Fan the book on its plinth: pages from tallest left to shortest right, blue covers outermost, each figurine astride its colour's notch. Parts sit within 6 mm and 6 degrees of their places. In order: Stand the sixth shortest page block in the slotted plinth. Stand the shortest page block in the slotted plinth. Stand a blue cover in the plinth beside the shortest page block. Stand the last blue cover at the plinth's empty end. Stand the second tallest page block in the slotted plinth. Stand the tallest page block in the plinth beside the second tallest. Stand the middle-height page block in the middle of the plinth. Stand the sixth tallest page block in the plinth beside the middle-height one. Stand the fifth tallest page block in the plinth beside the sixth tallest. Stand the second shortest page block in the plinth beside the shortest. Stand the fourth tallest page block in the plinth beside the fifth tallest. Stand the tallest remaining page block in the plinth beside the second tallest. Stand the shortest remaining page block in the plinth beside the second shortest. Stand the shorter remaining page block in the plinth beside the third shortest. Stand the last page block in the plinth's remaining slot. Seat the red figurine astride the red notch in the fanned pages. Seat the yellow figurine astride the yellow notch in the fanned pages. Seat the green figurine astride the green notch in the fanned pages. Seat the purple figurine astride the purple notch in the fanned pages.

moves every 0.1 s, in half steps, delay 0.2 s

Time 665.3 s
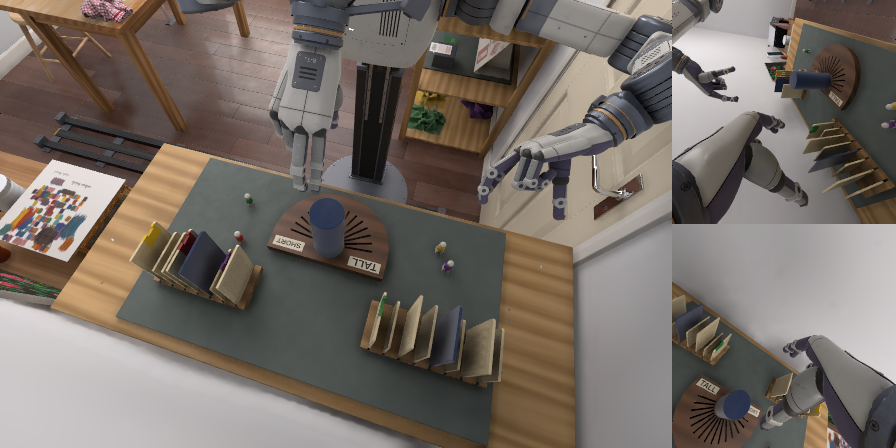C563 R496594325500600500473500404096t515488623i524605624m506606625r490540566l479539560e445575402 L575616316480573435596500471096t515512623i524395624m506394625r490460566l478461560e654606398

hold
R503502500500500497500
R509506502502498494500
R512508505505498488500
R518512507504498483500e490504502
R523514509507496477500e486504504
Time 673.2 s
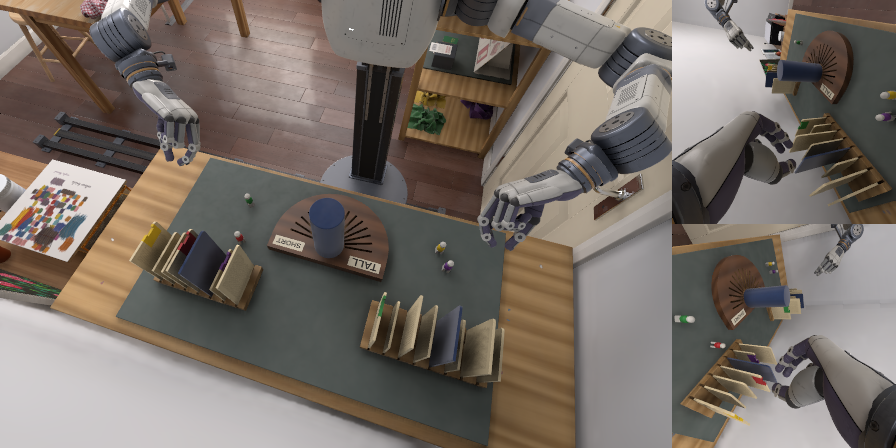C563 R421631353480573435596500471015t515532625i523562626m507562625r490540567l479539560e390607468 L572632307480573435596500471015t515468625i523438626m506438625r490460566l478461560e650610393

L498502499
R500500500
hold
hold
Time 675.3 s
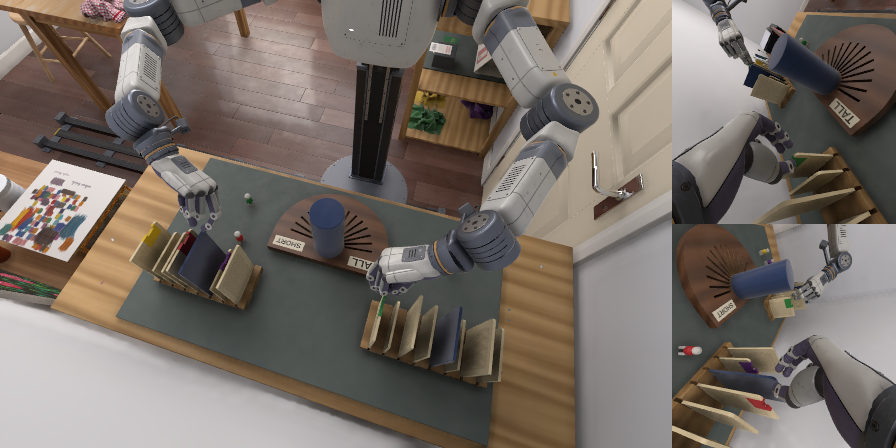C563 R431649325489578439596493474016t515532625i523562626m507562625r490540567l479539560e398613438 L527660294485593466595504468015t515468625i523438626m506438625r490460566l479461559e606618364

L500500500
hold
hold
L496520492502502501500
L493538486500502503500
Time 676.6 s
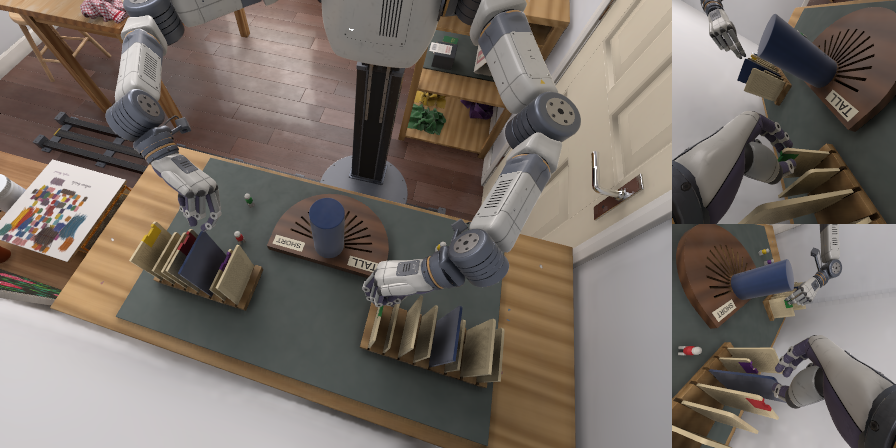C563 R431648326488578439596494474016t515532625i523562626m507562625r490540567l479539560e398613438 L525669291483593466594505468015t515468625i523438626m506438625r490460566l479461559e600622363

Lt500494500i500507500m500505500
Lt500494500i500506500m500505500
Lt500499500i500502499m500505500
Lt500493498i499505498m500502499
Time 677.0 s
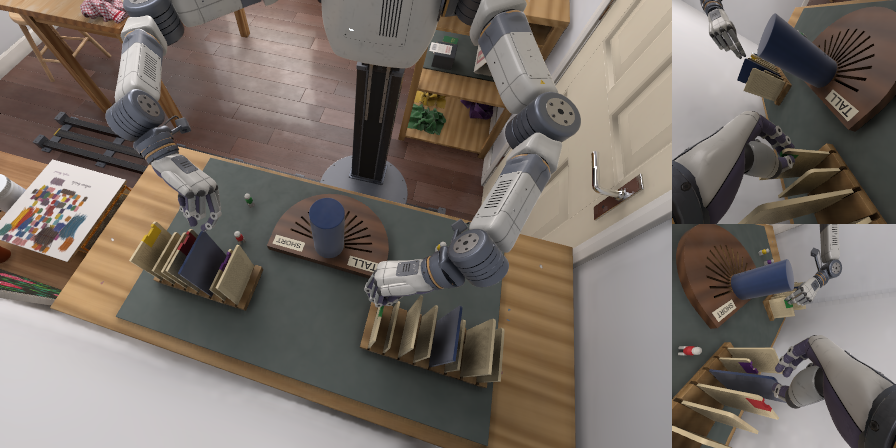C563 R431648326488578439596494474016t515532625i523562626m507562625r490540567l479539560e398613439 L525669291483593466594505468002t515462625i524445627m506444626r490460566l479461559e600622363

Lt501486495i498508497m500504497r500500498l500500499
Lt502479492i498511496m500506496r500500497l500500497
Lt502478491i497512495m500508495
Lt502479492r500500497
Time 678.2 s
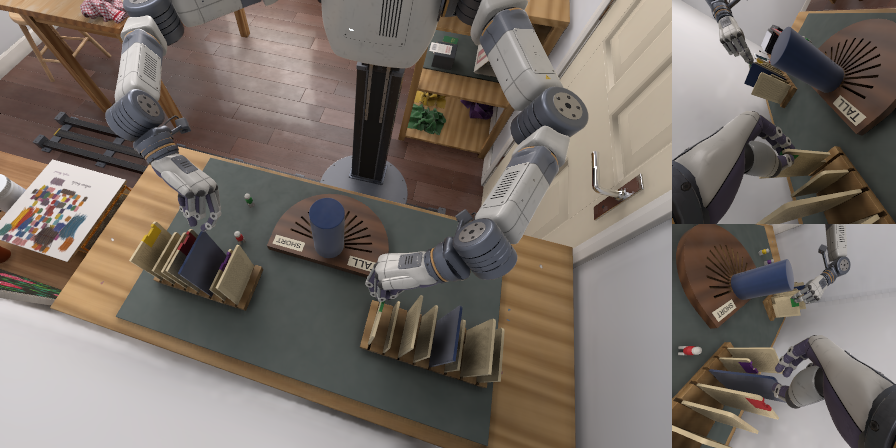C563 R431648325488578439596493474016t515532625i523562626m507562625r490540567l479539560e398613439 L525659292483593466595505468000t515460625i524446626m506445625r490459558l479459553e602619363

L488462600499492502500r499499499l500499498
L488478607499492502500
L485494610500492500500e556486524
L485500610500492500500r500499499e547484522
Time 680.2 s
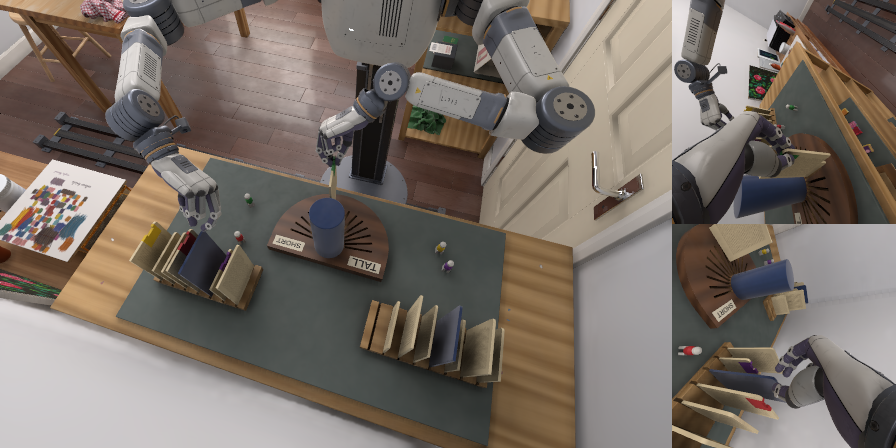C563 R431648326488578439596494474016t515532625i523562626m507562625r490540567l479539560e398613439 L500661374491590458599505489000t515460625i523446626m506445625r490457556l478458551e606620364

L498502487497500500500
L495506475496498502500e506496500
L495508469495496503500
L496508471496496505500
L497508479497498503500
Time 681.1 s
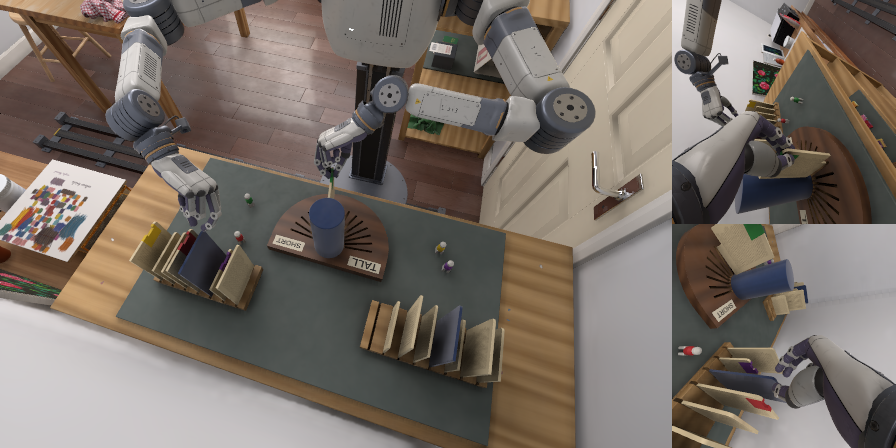C563 R431648326488578439596494474016t515532625i523562626m507562625r490540567l479539560e398613439 L498663366490588454599507491000t515460625i523446626m506445625r490457556l478458551e607621364

L502506507503500500500
L501500493514500499500
L497496476524500497500
L497496476520500498500
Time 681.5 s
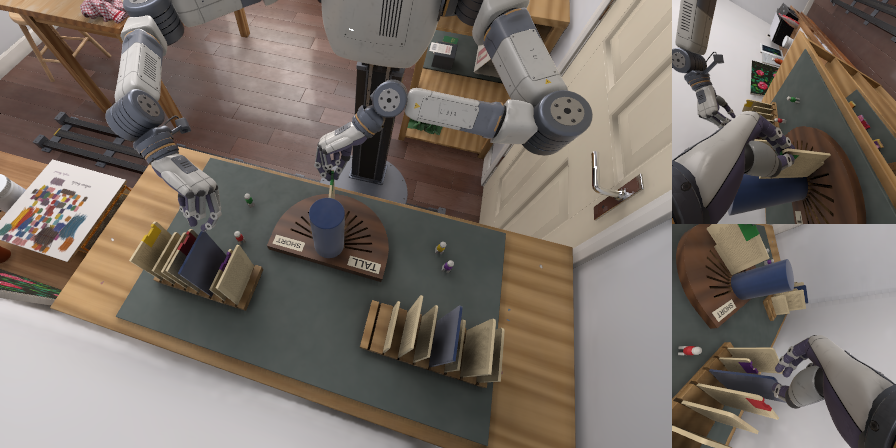C563 R431648326488578439596494474016t515532625i523562626m507562625r490540567l479539560e398613439 L498666367490589455599507491000t515460625i523446626m506445625r490457556l478458551e607623365

hold
L501500498
L502498501
hold
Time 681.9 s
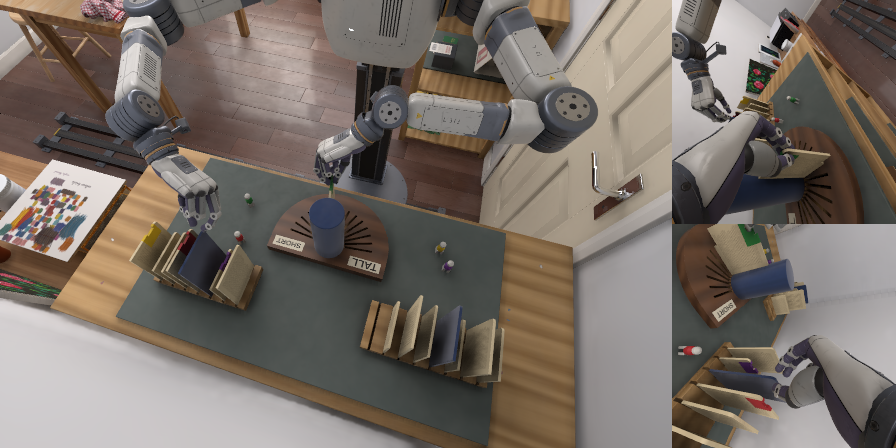C563 R431649325488578439596494474016t515532625i523562626m507562625r490540567l479539560e398613439 L498666364491594466599507492000t515460625i523446626m506445625r490457556l478458551e608620365

hold
hold
L500506500497500500500
L500512503494500500500
L500514503
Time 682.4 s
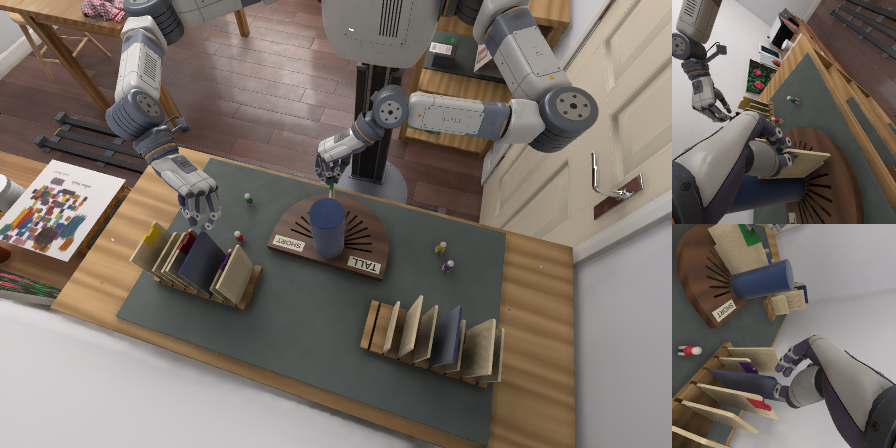C563 R431648325488578439596494474016t515532625i523562626m507562625r490540567l479539560e398613439 L498665364491593465599507492000t515460625i523446626m506445625r490457556l478458551e608620365

L500512500t503485495i499509497m500507497
Lt501495498i500503499m500502499
Lt500501500i500499500m500499500
Lt500503500i499496500m499497500
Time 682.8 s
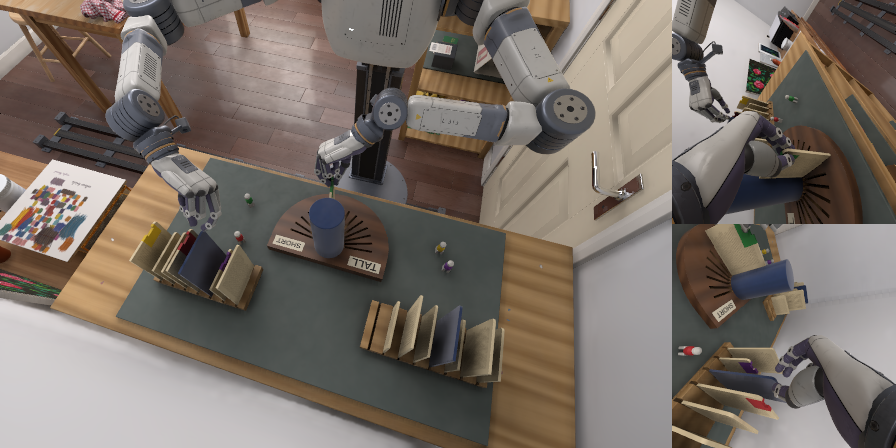C563 R431648326488578439596494474016t515532625i523562626m507562625r490540567l479539560e398613439 L498668364491593463599507492000t515461625i524446626m507445626r490457556l478458551e608622365

Lt500504500i500494500m500495500
L500500500t500507499i500491499m500492500r500502503l500501504
Lt500505499i500495499m500496500r500503504l500501503
Lt500502500m500499500r500502507l501502506
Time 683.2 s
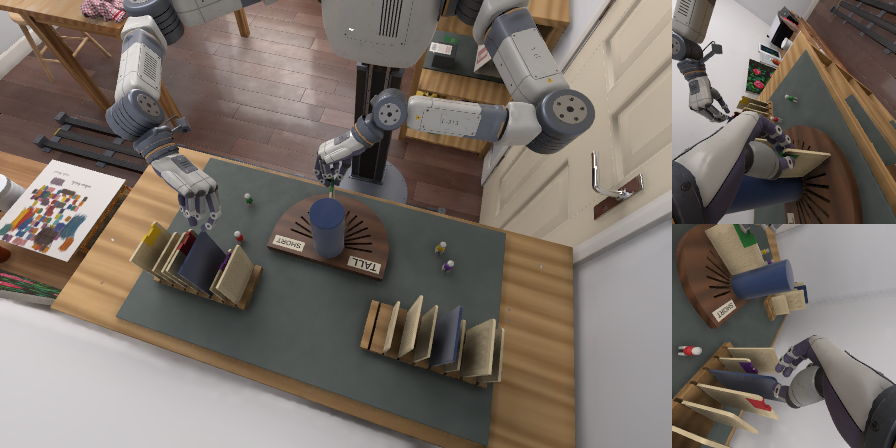C563 R431648326488578439596494474016t515532625i523562626m507562625r490540567l479539560e398613439 L498668364491593463599507492008t515464625i524442626m506441626r490457556l478458551e608622365

Li500501500r500500504l500500503
L502492504t500499500r500500503l500500503
L501480508r500500502l500500502
L502466513r500501503
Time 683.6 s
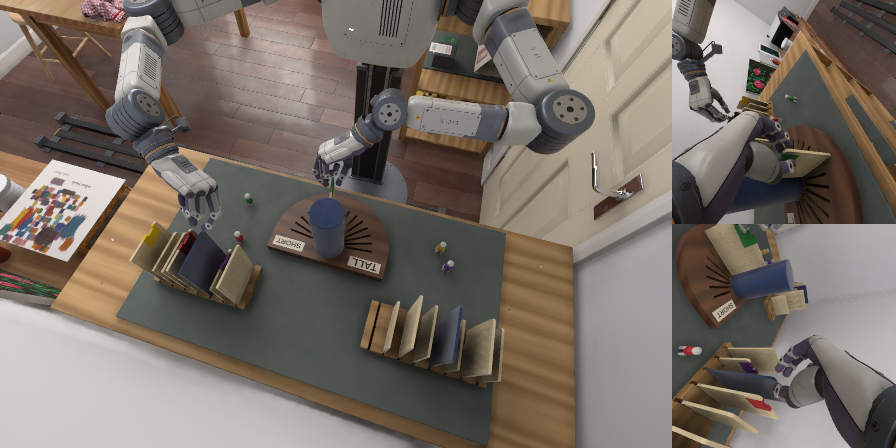C563 R431648326488578439596494474016t515532625i523562626m507562625r490540567l479539560e398613439 L498668364491593463599507492014t515468625i524438626m506439626r490459562l478460556e608622365

L507456514t500501500i500499500m500499500r500500502
L519450493498504499500r500500502l500500501
L533452465496508499500
L549470436496510499500t500501500e558464518
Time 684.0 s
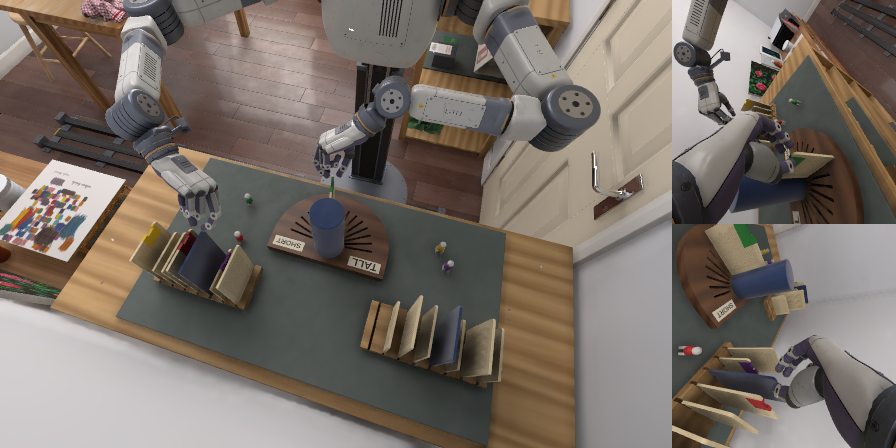C563 R431648326488578439596493474016t515532625i523562626m507562625r490540567l479539560e398613439 L499661366491592463599507491014t515468624i524438626m506438626r490460565l478460558e608620365

L557488417496510499500l501501501e562472523
L559502409496508499500e557486525
L556510409494508500500e550494524
L555514408493508499500
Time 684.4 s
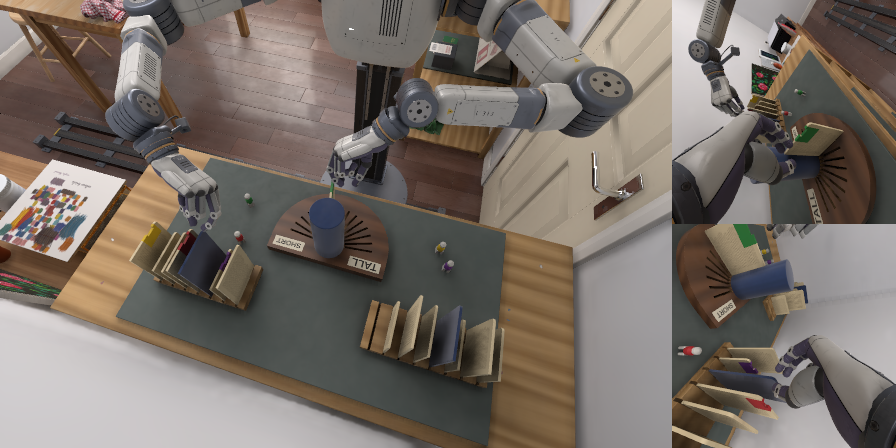C563 R431648326488578439596493474016t515532625i523562626m507562625r490540567l479539560e398613439 L509655353489591461599505484016t515469624i524438626m506438626r490460566l479461559e618613368

L552516405494510498500
L546516403494510498500
L543518403494508500500
L542518402493508499500
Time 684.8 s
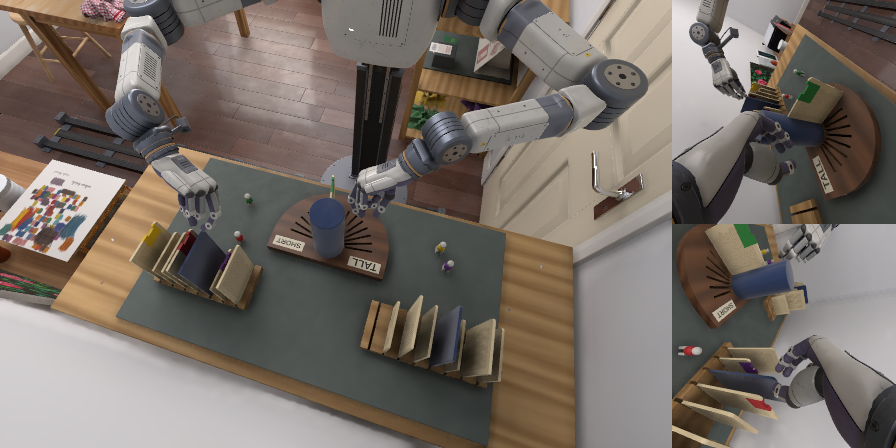C563 R431648326488578439596494474016t515532625i523562626m507562625r490540567l479539560e398613439 L520658334487590458598504478016t515469624i524438626m506438626r490460566l479461560e626612372

L540520400494508498500
L536522402494508498500
L535526404494508498500
L528528414496508499500e466516484
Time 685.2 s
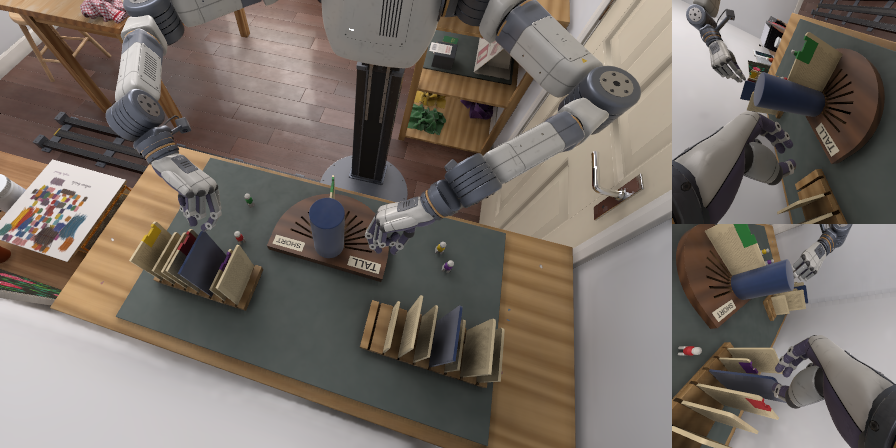C563 R431648326488578439596494474016t515532625i523562626m507562625r490540567l479539560e398613439 L528662314485588456596502473016t515469624i524438626m506438626r490460566l479461560e626616372

L521526426496506499500
L515520445496504499500
L509516465496504499500
L504508483
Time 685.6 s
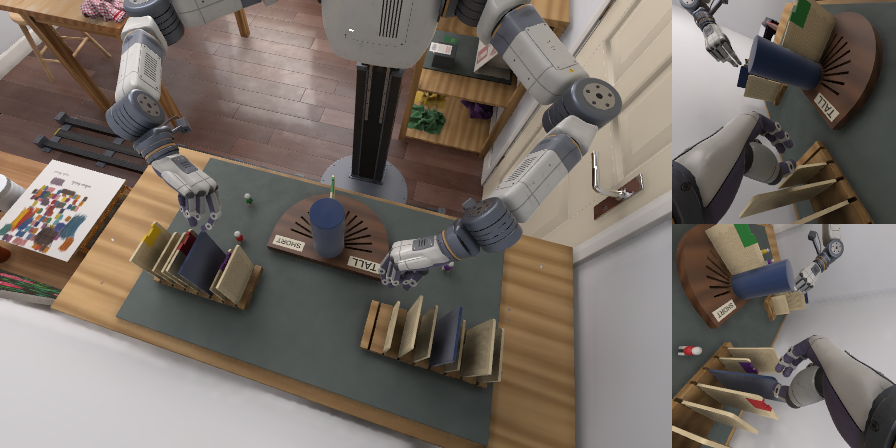C563 R431648325488578439596494474016t515532625i523562626m507562625r490540567l479539560e398613439 L533667297484587454595501468016t515469624i524438626m506438626r490460566l479461560e619619369

hold
hold
L500500500
hold
hold
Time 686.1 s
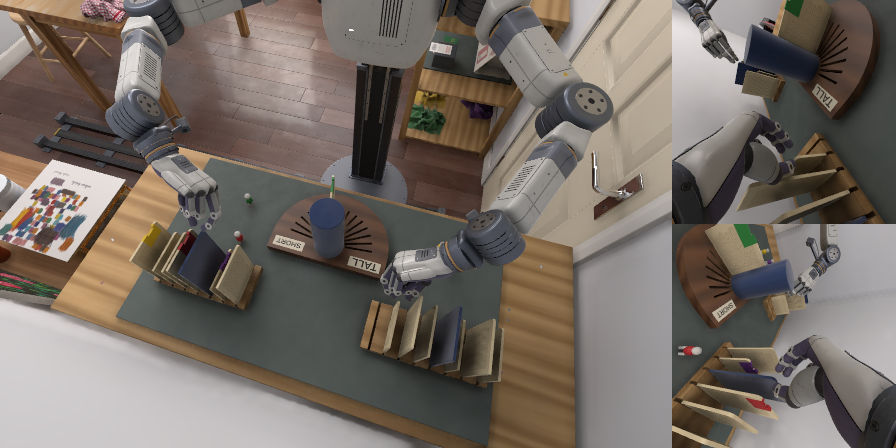C563 R431648326488578439596494474016t515532625i523562626m507562625r490540567l479539560e398613439 L534669294483587453594501467016t515469624i524438626m506438626r490460566l479461560e616621368

hold
L498518487502500504500
L495536475502500507500
L494542474
L493530481500500503500
L496514492
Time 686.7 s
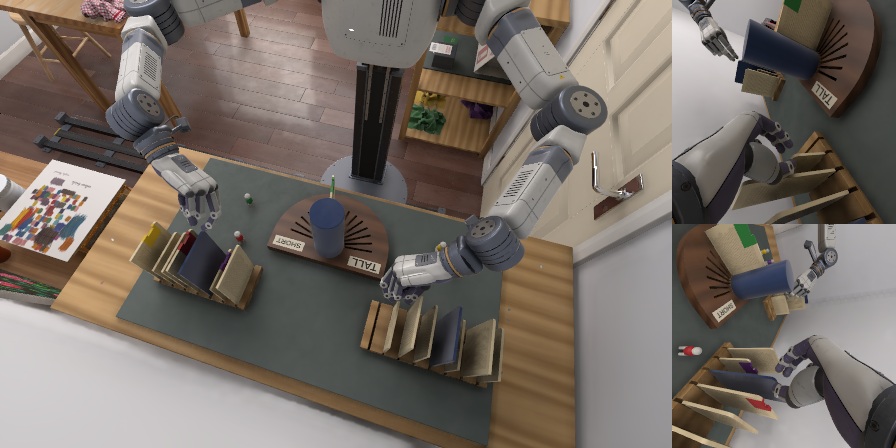C563 R431648326488578439596494474016t515532625i523562626m507562625r490540567l479539560e398613439 L534671293482587454594502467016t515469624i524438626m506438626r490460566l479461560e614624367

hold
hold
Lt500495500i500506500m500506500
hold
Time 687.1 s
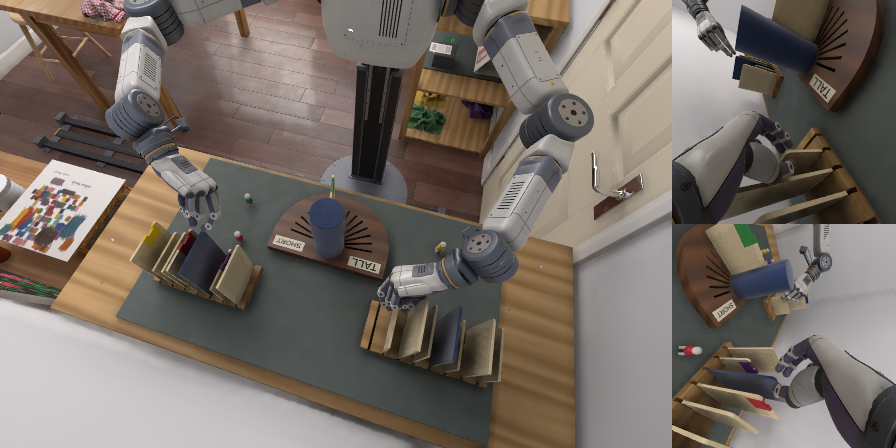C563 R431648326488578439596494474016t515532625i523562626m507562625r490540567l479539560e398613439 L533676289480587454594504467016t515469624i524438626m506438626r490460566l479461560e610626367

Lt500495500i500507500m500506500
Lt500495500i500507500m500506500
L500500500t500495500i500506500m500506500
Lt500498499i499504499m500503499
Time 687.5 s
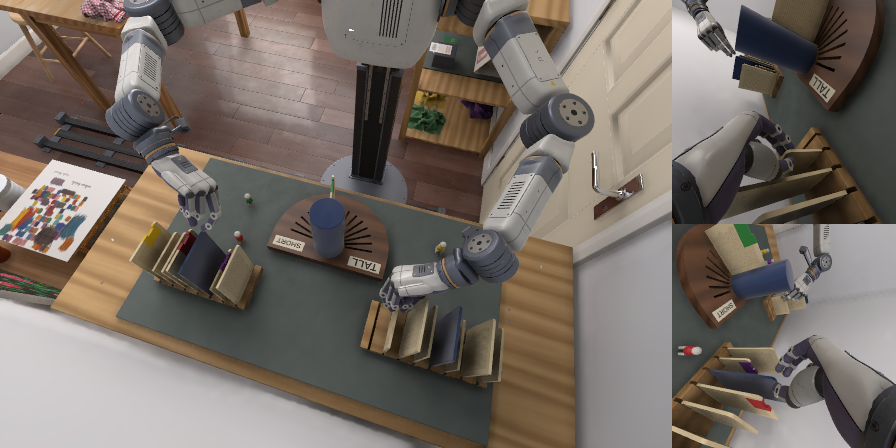C563 R431648325488578439596494474016t515532625i523562626m507562625r490540567l479539560e398613439 L533676289480586454594504467006t515464624i524443626m506443626r490460566l479461560e611626367

Lt501492497i498504498m500503498r500500499l500500499
Lt501485494i498507496m499505496r500500497l500500497
Lt502481493i498509496m499507496l501500497
L500492500r500500497
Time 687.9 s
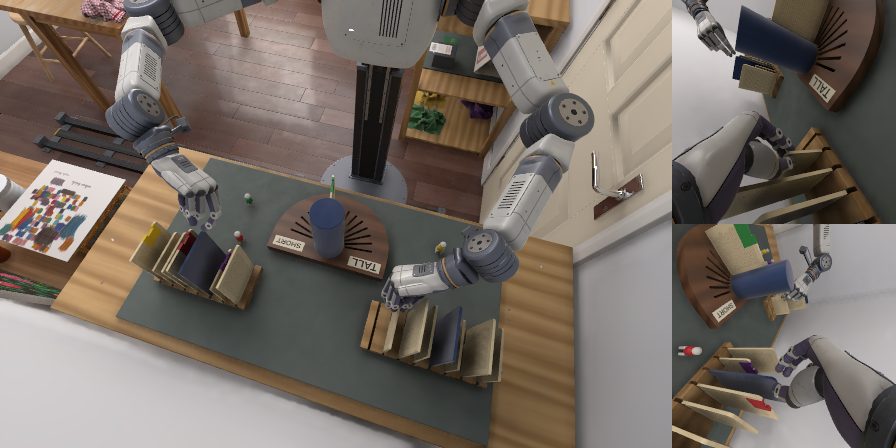C563 R431648326488578439596494474016t515532625i523562626m507562625r490540567l479539560e398613439 L533676289480586454594504467001t515464625i524447626m506447626r490460566l479461559e610626367

L500482500m500508496r500500497l501499497
L500470500
L496462502500498500500r500500497
L481458516500494500500r500500497l500500498e513474500
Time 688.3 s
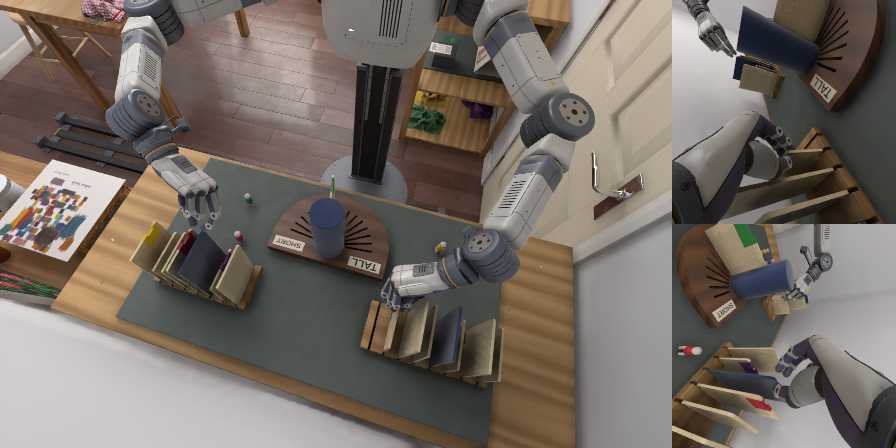C563 R431648326488578439596494474016t515532625i523562626m507562625r490540567l479539560e398613439 L533674289480586454594504467000t515462624i524447626m506447625r490460562l479461556e611626367

L466458534500490500500e520468501
L447454547500484500500r500499497l500500498
L434450557500478500500
L421448556497474500500
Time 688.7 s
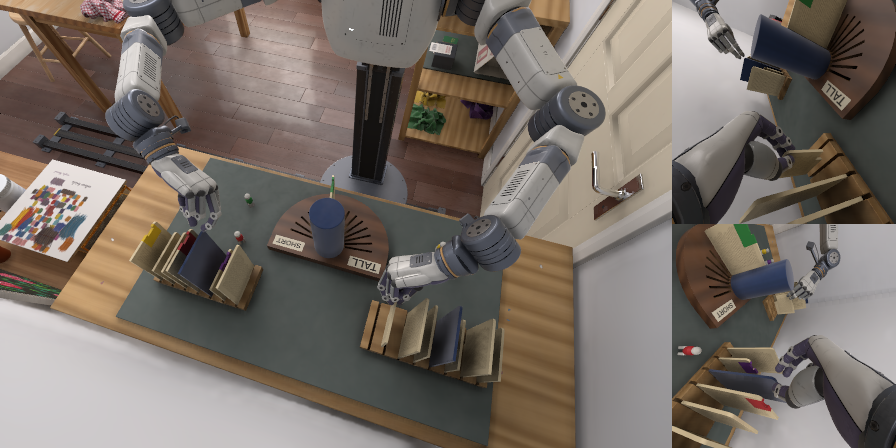C563 R431648325488578439596494474016t515532625i523562626m507562625r490540567l479539560e398613439 L530667292482586453595504471000t515462624i524447626m507447625r491460559l479460553e613621367

L415452554497472500500r499499499l500499499
L409460551500470500500
L406464549500468500500e442452479
L403470546499466502500r500499499l500499499
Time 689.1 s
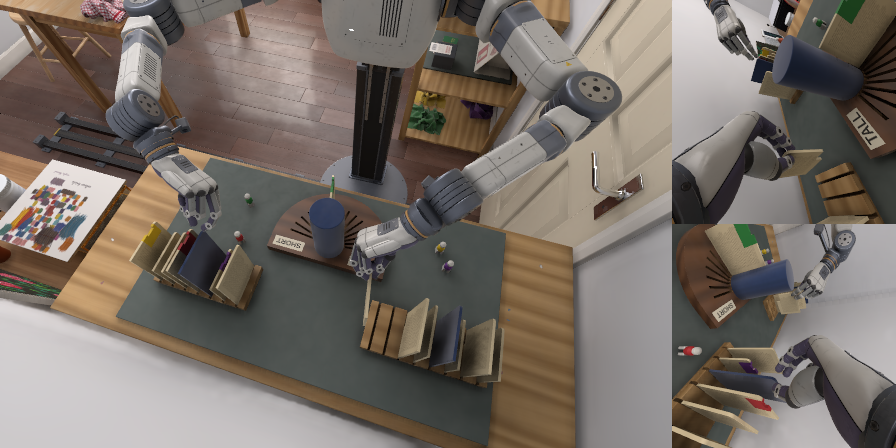C563 R431648326488578439596494474016t515532625i523562626m507562625r490540567l479539560e398613439 L515657303490586450599503487000t515462624i524447626m507447625r490459557l479460552e612612365

L402474545497466500500
L402484548497464500500
L404490552497462500500
L409502561497462500500
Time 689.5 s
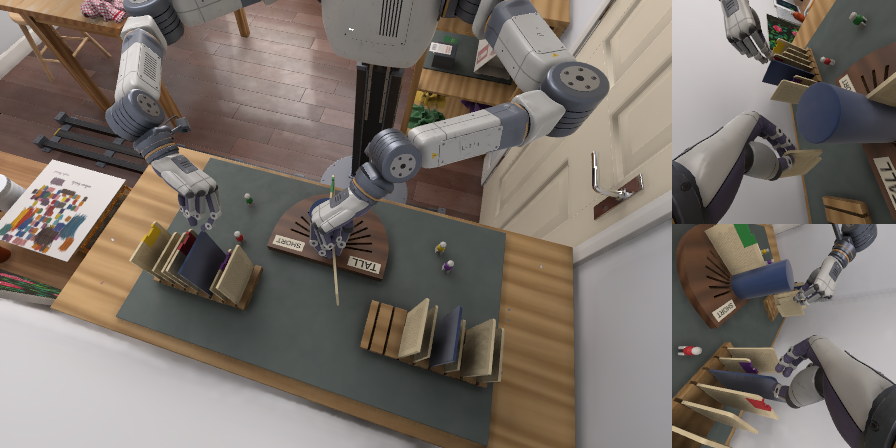C563 R431648326488578439596494474016t515532625i523562626m507562625r490540567l479539560e398613439 L496651312502585448600503509000t515462624i524447626m507447625r490458556l478458551e598605361

L421512569498462499500e390500503
L431522578498462499500e394500510
L439530582497462500500
L443538586497462500500
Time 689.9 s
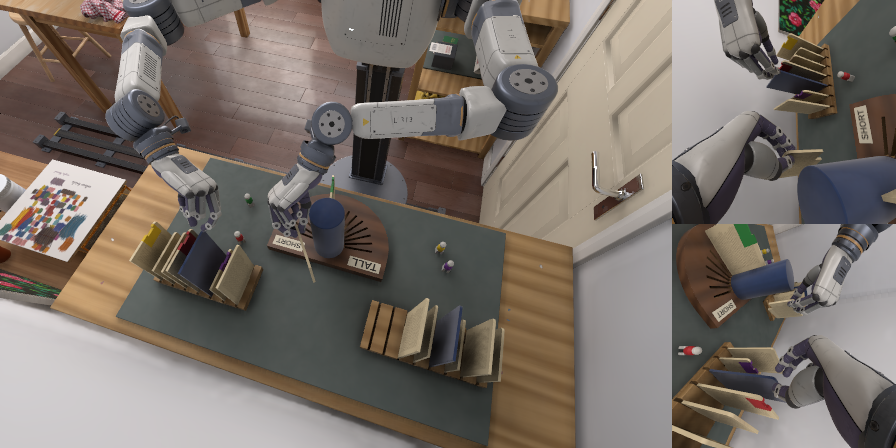C563 R431648326488578439596494474016t515532625i523562626m507562625r490540567l479539560e398613439 L479651324516585449594503534000t515462624i524447626m507447625r490458556l478458551e576605360

L449542585497462500500
L457544582498462499500e400546538
L465544575498462499500e413552541
L478542560498466499500e427548540
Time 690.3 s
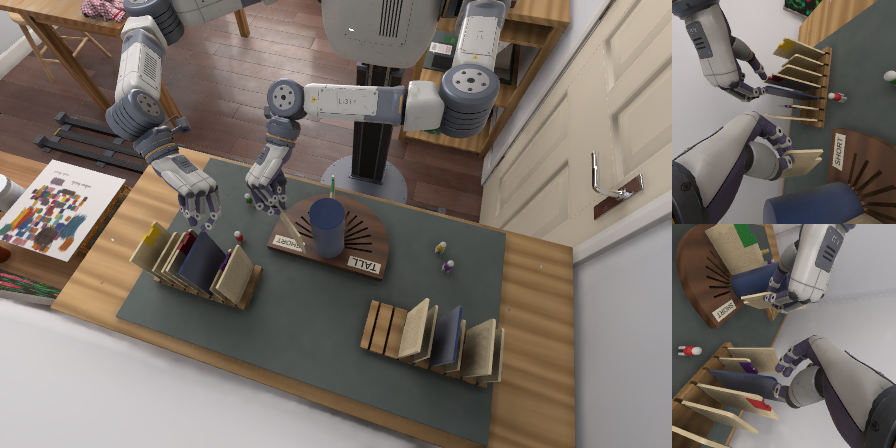C563 R431648326488578439596494474016t515532625i523562626m507562625r490540567l479539560e398613439 L467657341529584454582504558000t515462624i524447626m507447625r490458556l478458551e555608364

L491536542498470499500e446532533
L499526523498478499500e468524523
L504518511498486499500e483522514
Lt503482493r500499500
